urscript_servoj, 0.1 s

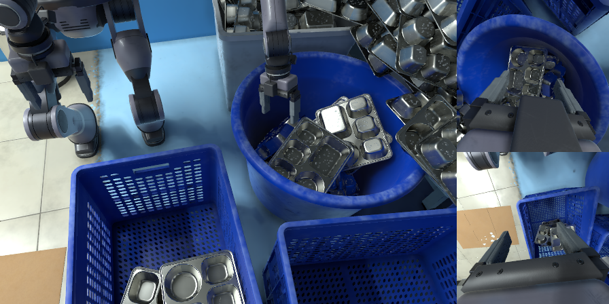R joints 83 6 -94 88 -97 85 -98, 403 20 704, 0 0 -100, 0 100 0, 94. L joints 11 72 -50 79 64 -32 -45, 371 550 492, 33 8 -94, -79 -53 -32, 94. Torso joints 199. Camera 956 228 1210, -55 16 -82, 24 97 3
servoj([1.4408, 0.1010, -1.6376, 1.5300, -1.6980, 1.4861, -1.7028]) # right
rq_move(0) # right
servoj([0.1915, 1.2517, -0.8690, 1.3779, 1.1255, -0.5597, -0.7798]) # left
rq_move(0) # left
set_torso([0.199])

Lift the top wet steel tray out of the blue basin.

servoj([1.4710, 0.1043, -1.6109, 1.5417, -1.6689, 1.5176, -1.6990]) # right
servoj([0.1930, 1.2615, -0.8683, 1.3877, 1.1292, -0.5640, -0.7772]) # left
set_torso([0.180])
